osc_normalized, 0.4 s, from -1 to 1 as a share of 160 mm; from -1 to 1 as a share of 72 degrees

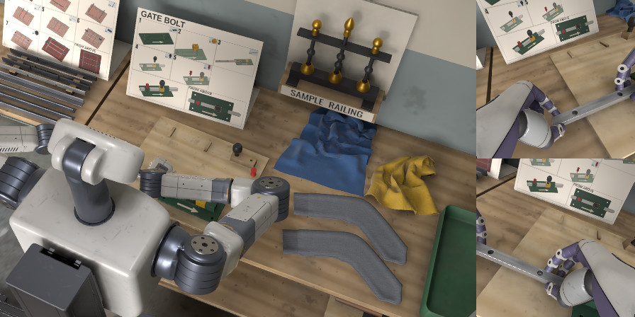R 422 112 34, 1 34 -94, 100 -1 1, 9, tips 16 34 124, 29 58 125, 4 59 124, -10 43 56, -22 42 51. L 422 266 32, -2 -47 -88, -100 4 0, 2, tips 15 -35 123, 16 -59 124, 7 -45 62, -10 -43 56, -22 -41 51. Base. Camera -415 -456 1565, 55 19 -82, 41 -91 6

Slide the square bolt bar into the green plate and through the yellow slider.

[-0.002, -0.039, 0.011, 0.000, 0.000, 0.000, 1.00, -0.003, -0.009, 0.011, -0.001, -0.008, -0.005, 0.001, 0.006, 0.004, 0.000, 0.000, 0.000, 0.000, 0.000, 0.000, 0.002, -0.045, 0.012, 0.000, 0.000, 0.000, 1.00, 0.000, 0.000, 0.000, 0.000, 0.000, 0.000, 0.000, 0.000, 0.000, 0.000, 0.000, 0.000, 0.000, 0.000, 0.000, 0.000, 0.000, 0.000]
